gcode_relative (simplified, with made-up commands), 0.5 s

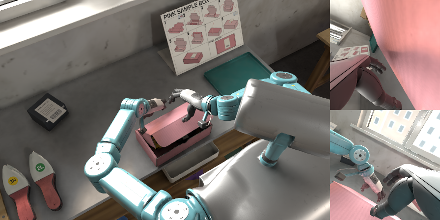R 456 -4 999, 29 33 -90, 94 6 32, 70, tips 15 4 124, 22 89 125, 4 89 125. L 588 36 843, 34 -1 -94, -6 100 -3, 85, tips 15 3 124, 21 -97 125, 5 -97 125. Base. Camera -69 365 1931, 49 -29 -82, -51 -86 0

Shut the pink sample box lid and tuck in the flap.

T1 G91 G1 X-37.7 Y-1.8 Z-4.8 A-1.1 B12.9 C-0.2 S69.6
T1 M100 (thumb) 1.3 -0.8 -0.4
